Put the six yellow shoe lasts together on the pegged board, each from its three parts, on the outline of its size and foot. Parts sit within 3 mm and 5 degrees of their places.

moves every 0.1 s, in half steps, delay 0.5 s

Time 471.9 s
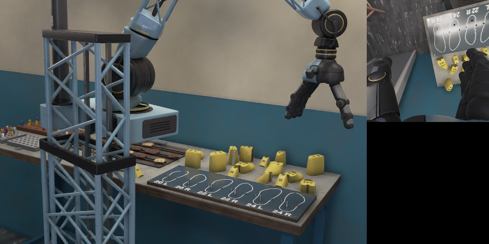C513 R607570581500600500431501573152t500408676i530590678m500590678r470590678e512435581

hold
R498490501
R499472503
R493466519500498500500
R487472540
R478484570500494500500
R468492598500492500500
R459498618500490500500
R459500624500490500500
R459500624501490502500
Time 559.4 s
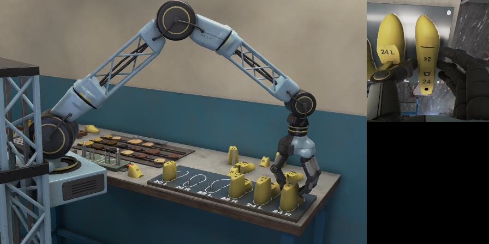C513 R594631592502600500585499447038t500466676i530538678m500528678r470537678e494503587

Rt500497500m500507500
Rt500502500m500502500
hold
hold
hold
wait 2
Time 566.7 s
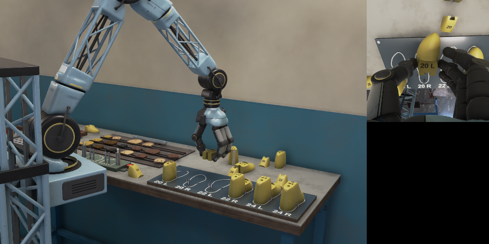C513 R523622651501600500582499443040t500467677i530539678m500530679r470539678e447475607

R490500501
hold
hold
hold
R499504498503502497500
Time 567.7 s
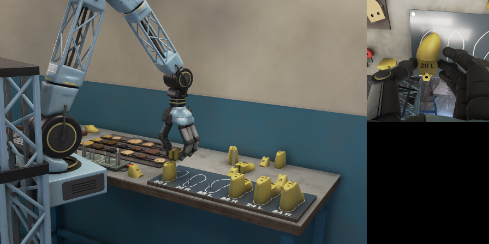C513 R498622651501600500585499448040t500467677i530539678m500530679r470539678e435470602

R497524499
R499532498
R499538498
R499538498
R497536499
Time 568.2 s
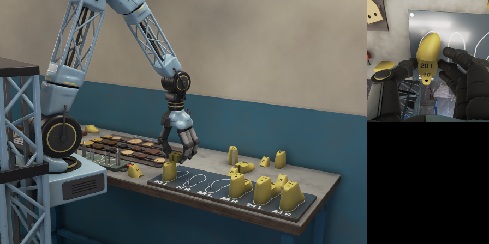C513 R498626651503600503585499447040t500467677i530539678m500530679r470539678e436470603

R500532500
R500526500
R500518500
R500508500
R500502500
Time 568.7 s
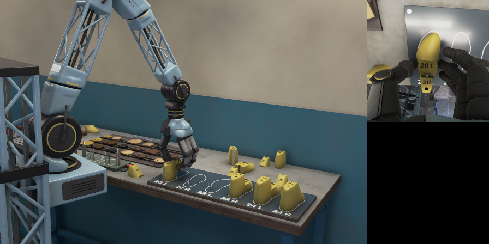C513 R498635651503600503585499447040t500467677i530539678m500530679r470539678e442473608

hold
hold
Rt500486499m500510500
Rt500482499m500511500
Rt500482498m500512500
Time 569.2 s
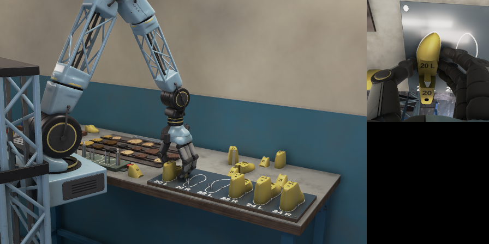C513 R498640651504600503585498447040t500467677i530539678m500530679r470539678e445474610

Rt500495500m500506500
Rt500505500m500500499
Rt500509500m500497499
Rt500508500
hold
Rt500503500
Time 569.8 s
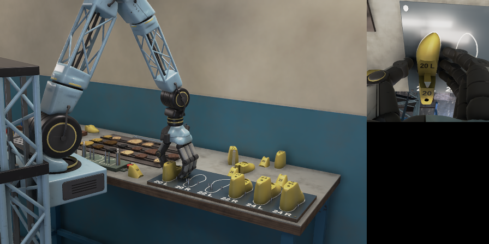C513 R498640651504600503585498447066t500451675i530539678m500541679r470539678e445474610

Rt500502500
hold
hold
R500482500i500499500m500499500
R500460500i500498500r500498500
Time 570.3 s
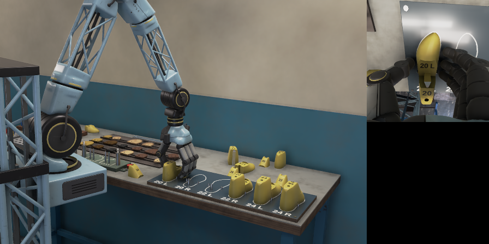C513 R498640651504600503585499447056t500459676i530539678m500539678r470539678e445474610

R500430500m500499500
R496416501500504500500
R486428502498516501500
R470452505497532503500
R455478510495552506500
R442492510495566506500
R434500510496574508500
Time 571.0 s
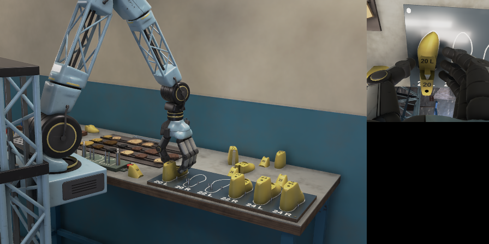C513 R498630651504600503585498447054t500461676i530538678m500538678r470538678e436470603

R432502511497578509500
R430500511497582509500
R428500510499584509500
R426500511500586508500
R427504508501584510500
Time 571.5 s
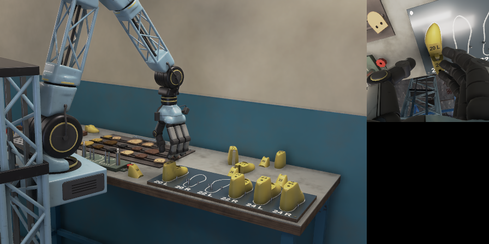C513 R487621652501600500557499418054t500461676i530538678m500538678r470537678e426468601

R436518510503576510500
R444538507502564508500
R461546504502546506500
R478542503501526504500
R492526500
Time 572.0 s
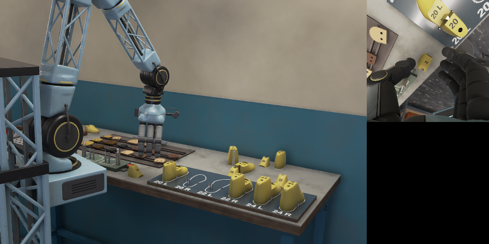C513 R469621655494600501487500401054t500461676i530538678m500538678r470537678e420466599

hold
hold
hold
R500516500502502499500e516504505
R498534501e527510519
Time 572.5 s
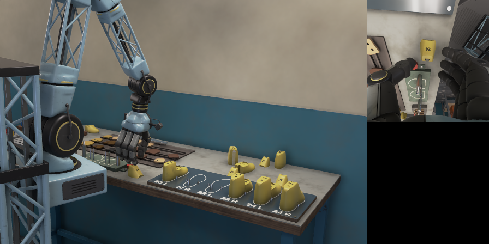C513 R458630657490599506446499416054t500461676i530538678m500538678r470537678e422467603

R497544499501502502500
R498544501
R500536500
R502524499
R499510498
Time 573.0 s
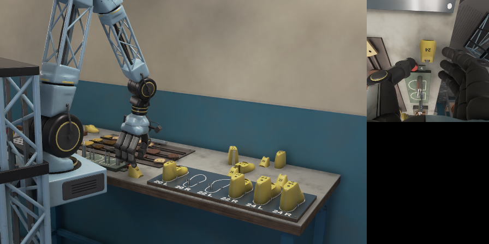C513 R458633657490599507446500416054t500461676i530538678m500538678r470537678e425468605

hold
R500500500
hold
Rt500507500m500489500
hold
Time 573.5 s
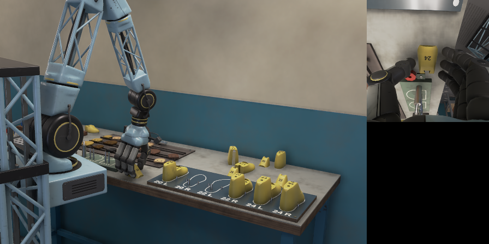C513 R458642657489599507446500416054t500461676i530538678m500538678r470537678e431471611

Rm500489500
hold
Rm500495499
Rt500502500m500493498
Rt500503500m500490498
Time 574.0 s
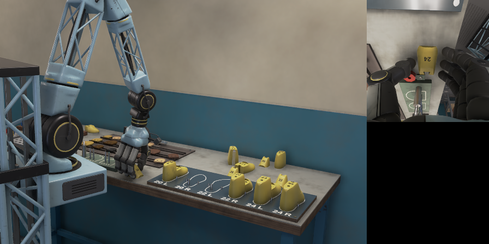C513 R458642657489599507446500416046t500463676i530538678m500533678r470537678e431471611

Rt500504499m500489497
Rt500506499m500489497
Rt500508499m500489497
hold
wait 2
R502482499
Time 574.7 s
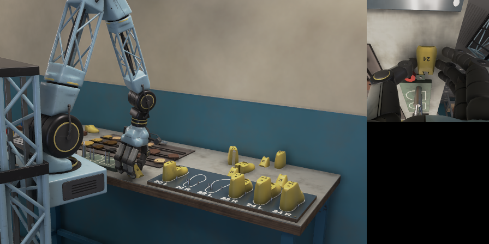C513 R458642657489599507446500416035t500466676i530538678m500525679r470537678e431471611

R508460498500498500500
R524430488500490500500
R546410479500482500500
R575404466500472500500
R598412457500464500500
R611440453498458501500
R614468450498456501500
R614490450498456501500
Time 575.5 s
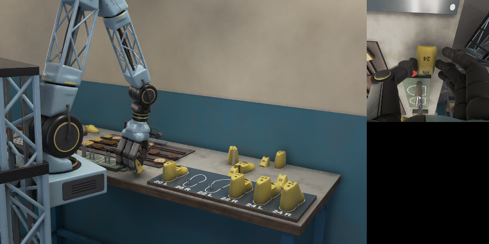C513 R460635656489599507448500415035t500466677i530538678m500525679r470537678e426468605

R614498448500456500500
R614500448499456498500
R614502450499456498500
R612502450499456498500
R612502450499456498500
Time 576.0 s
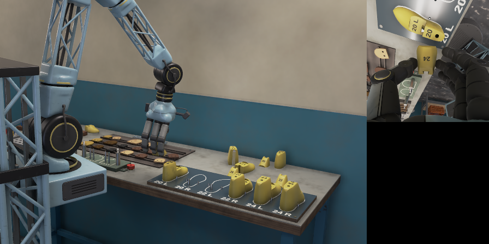C513 R486616644487599503481500402035t500466677i530538678m500525679r470537678e427467597

R612500448499456498500
R612500450499456498500
R614500450499456498500
R612500450499458498500e573532492
R612500450499458498500
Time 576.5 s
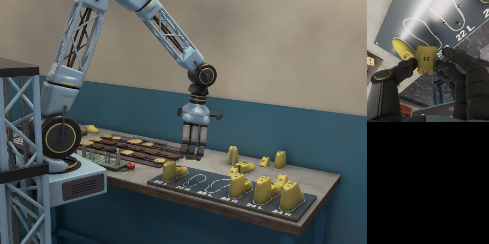C513 R515616631487599498520500402035t500466677i530538678m500525679r470537678e444472601

R612502448499456498500
R610502451499456498500
R608500451499458498500
R595500456499464498500
R577502465499470498500
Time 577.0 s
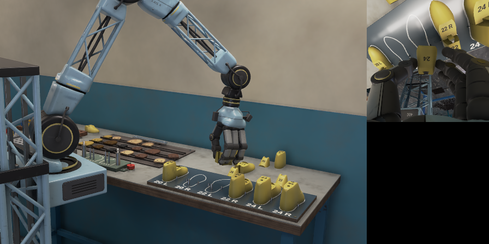C513 R544616618489599493556500417035t500466677i530538678m500525679r470537678e462480601

R548508479499480498500
R526514490501490497500
R509512495
R502504499
hold
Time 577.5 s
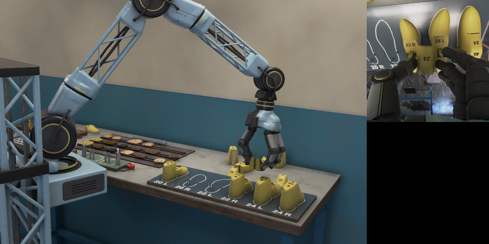C513 R571616606492599490581500442035t500466677i530538678m500525679r470537678e478490597

hold
R500502500499500503500
R500508500499500504500
R500514500
R499516498
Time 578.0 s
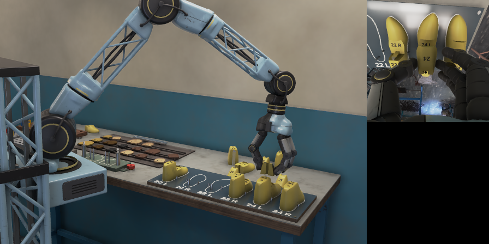C513 R576618604494599490585500448035t500466677i530538678m500525679r470537678e481492597

R497520499
R499524498
R499532498
R499538498500502500500
R498534501
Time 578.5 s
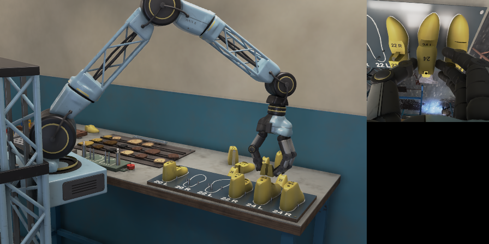C513 R576620604492599489585501448035t500466677i530538678m500525679r470537678e483493597

R498526501
hold
hold
Rt500501499m500499499
Rt500502498
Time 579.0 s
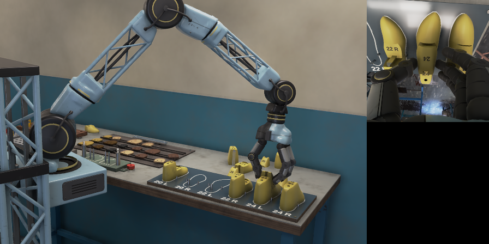C513 R576628603492599489585501447035t500466677i530538678m500525679r470537678e486496598

Rt500493499m500510500
Rt500489499m500510500
Rt500486500m500511500
R500500500t500496500
Rt500503501m500502500
Rt500506500m500499500
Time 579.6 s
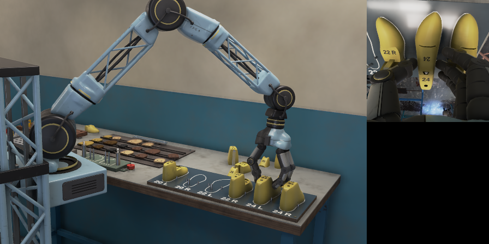C513 R576630604492599489585501447039t500465676i530538678m500528678r470537678e487497598

hold
hold
hold
hold
R500482500t500501500i500499500m500499500
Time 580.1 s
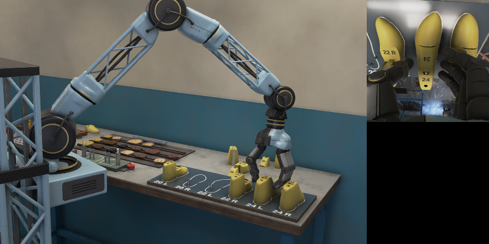C513 R576630604492599489585501447056t500459676i530538678m500538678r470537678e487497598

R500466500t500504499i500497499m500497499r500498499
R503462503502500499500t500501500i500499500m500499500r500499500
R508474512i500499500
R521486535504500499500m500501500e507506502
R533494559505500496500e516516512
R546500580505500494500e524526522
R555502596506498494500
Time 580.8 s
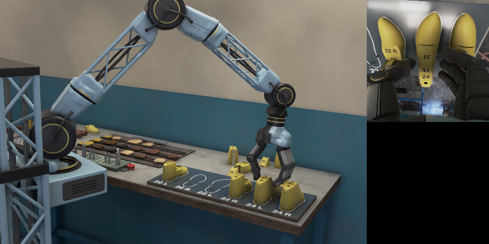C513 R576626604492599489585501447050t500462675i530536678m500535678r470536677e485495598

R559500603508498493500
R558506599508500491500
R553524588508500491500
R542542575506500494500
R527546546505500496500
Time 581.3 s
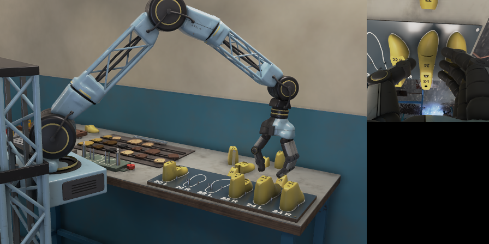C513 R584623617495600493585501447051t500462676i530536678m500536678r470536678e489500602

R513536523
R504520507503500497500
hold
hold
hold
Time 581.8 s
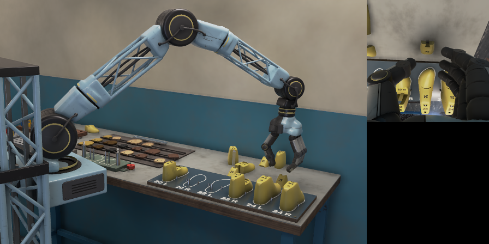C513 R597629639500600499585500447051t500462676i530536678m500536678r470536678e497511610

R497516499
R497532499
R497544499500502500500
R500542500
R500532500
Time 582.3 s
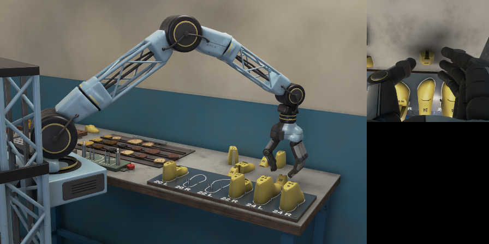C513 R598632641501600500585499447051t500462676i530536678m500536678r470536678e498512610

R500522500
hold
hold
hold
Rt500508500m500490500
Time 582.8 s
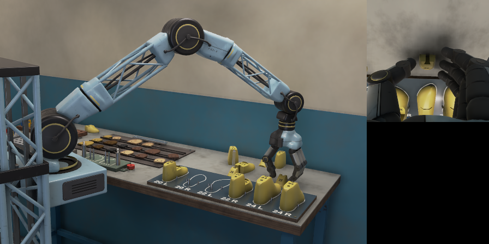C513 R598641641501600500585499447051t500462676i530536678m500536678r470536678e501516611

hold
Rm500490500
Rt500503500m500495500
Rm500496500
Rt500503500m500494499
Rt500504500m500493499
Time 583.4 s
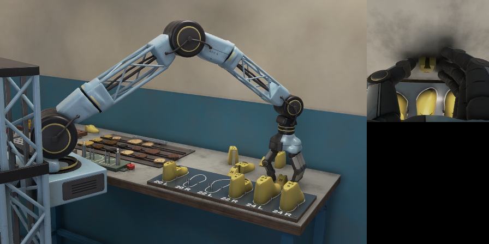C513 R598643641501600500585499447043t500465676i530536678m500532678r470536678e501516611

Rt500505500m500492499
Rt500506499m500491498
Rt500507499
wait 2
R497484499498498501500
R497462499498494501500
R490430495500480500500
R482408489500462500500
R471404480500438500500
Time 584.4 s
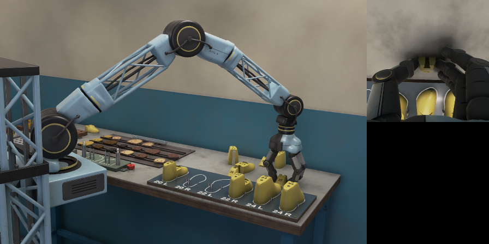C513 R598643641501600500585499447033t500469677i530536678m500525679r470536678e501516611

R461416477501420502500
R458448471499410503500e471454440
R456474472499406503500
R454494473499404503500
R456498472501404502500
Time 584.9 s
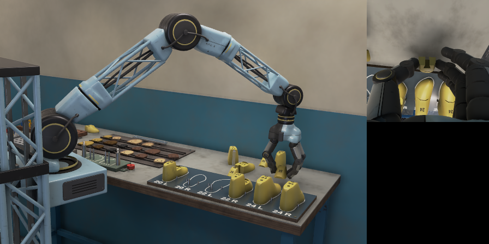C513 R595628639501600500593499464033t500469677i530536678m500525679r470536678e494506606

R456498472501406502500
R456498472501406502500
R454500473501404502500
R454500473501404502500
R456500472501406502500
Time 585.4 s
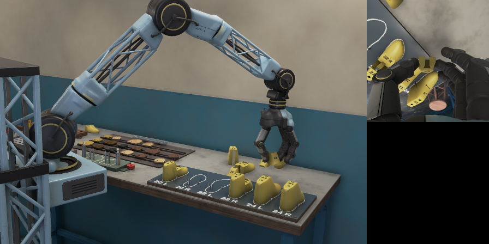C513 R584618633501600499590499543033t500469677i530536678m500525679r470536678e487496592

R456500472500406500500
R456498472500406500500e479486446
R454498473501406502500
R456500472501406502500
R456500474500406500500
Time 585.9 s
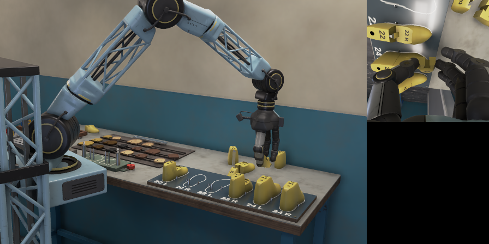C513 R572619625500600500527500596033t500469677i530536678m500525679r470536678e482491580

R461498477500418500500
R469500480501434502500
R479508488501458502500
R489516493500478500500
R495512497500492500500
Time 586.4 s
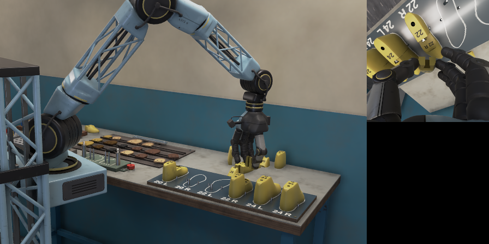C513 R561619618500600500446500584033t500469677i530536678m500525679r470536678e476487567

hold
hold
hold
R500506500
R500512500502498499500
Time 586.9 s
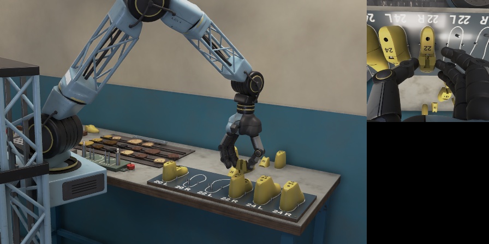C513 R555620614500600500416500554033t500469677i530536678m500525679r470536678e474487561

R500516500
R500516500
R500518500
R499522498
R499528496
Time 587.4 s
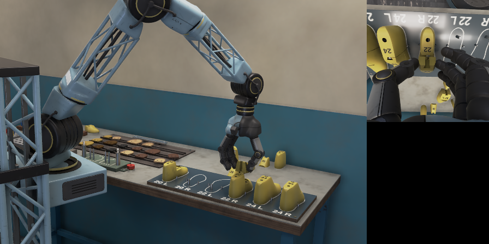C513 R555622614500600501415500553033t500469677i530536678m500525679r470536678e475488561

R497534499
R498530501
R500522500
R499510498
hold
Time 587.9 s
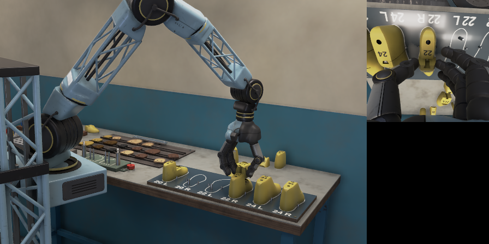C513 R554627614500600501415500553033t500469677i530536678m500525679r470536678e478489561

hold
Rt500492500m500511500
Rt500487499m500510500
Rt500483499m500510500
Rt500494499m500508499
Rt500504500m500503499
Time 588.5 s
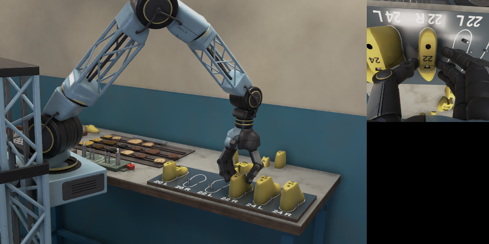C513 R554632614500600501415500553033t500469677i530536678m500526679r470536678e480491561

R500500500t500508500m500500499
Rt500507500
Rm500499500
Rt500503500
hold
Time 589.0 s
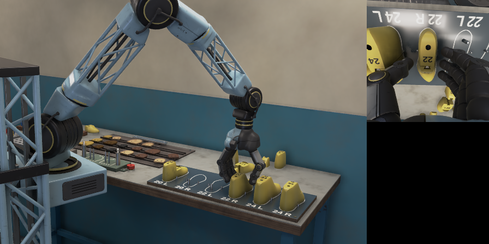C513 R554632614500600501415500553058t500456676i530536678m500537678r470536678e480491561

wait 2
R500482500t500499500i500498500m500497500r500497500
R501462502
R504452505
R509458516502500499500
R527476540
R544490566504500499500e537526518
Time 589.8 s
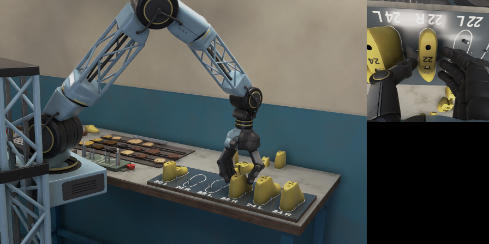C513 R554632614500600501415500553048t500465676i530536678m500537678r470536678e480491561

R560500592503500497500e558540530
R571502608505500496500e564548543
R574500617507500496500e565552555
R577502620506500494500e563556560
R577498618506500494500
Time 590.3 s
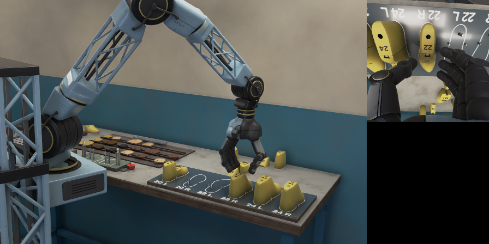C513 R558623619501600502415499553046t500464676i530534678m500534678r470533678e480491563

R577500620506498494500
R577500618506498494500
R577500618506500494500
R577500618506500494500
R576500617506500494500
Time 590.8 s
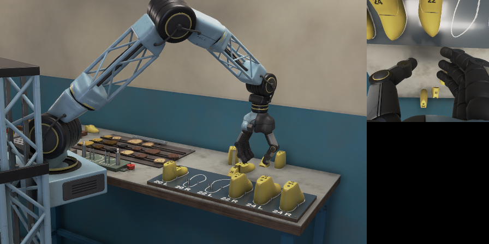C513 R576623648503600507415499553046t500464676i530534678m500534678r470533678e497505577

R568500602506500494500
R555502583
R535508552505500494500
R519514528
R508508506
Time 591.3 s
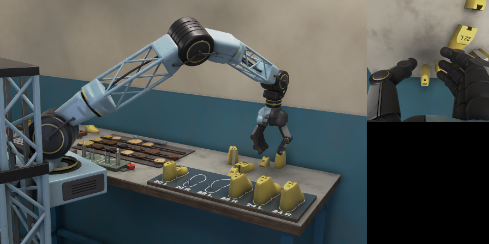C513 R596623678506599512415499552046t500464676i530534678m500534678r470533678e510525599

hold
R501500502
hold
R500502500
R500514500
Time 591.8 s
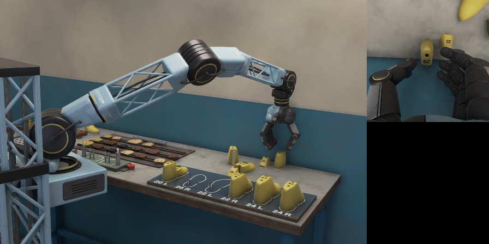C513 R606625693509599515415500552046t500464676i530534678m500534678r470533678e513536610

R499530498
R498542501
R498542501
R500532500
R500522500
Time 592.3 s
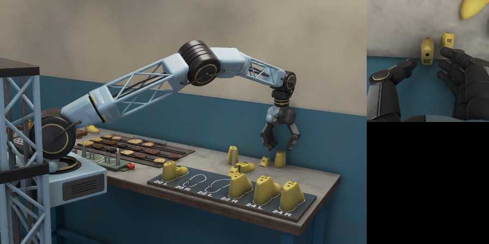C513 R606625694509598515415500552046t500464676i530534678m500534678r470533678e513536610

R500512500
hold
hold
hold
Rt500511500m500491501
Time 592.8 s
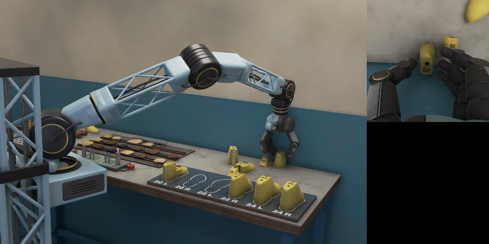C513 R606634694509598515415500552046t500464676i530534678m500534678r470533678e515539610

hold
Rm500490500
Rm500490499
hold
Rt500502499m500492499
Rt500504499m500490498
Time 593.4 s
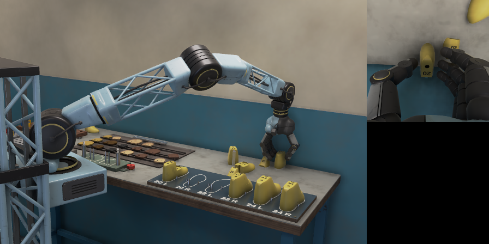C513 R606635694509598515415500552034t500471676i530534678m500528679r470533678e515539610

Rt500505498m500488497
Rt500507498m500487496
Rt500509498m500486496
Rt500511497m500486495
hold
R500496500
R497482499
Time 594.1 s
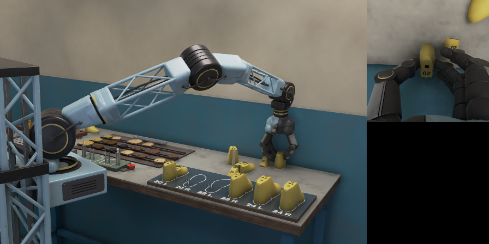C513 R606635694509598515415500552023t500473676i530534678m500520679r470533678e515539610

R492460496
R476430482500502500500e482448470
R454412468
R429418449
R410440440
R397468432
R391486425
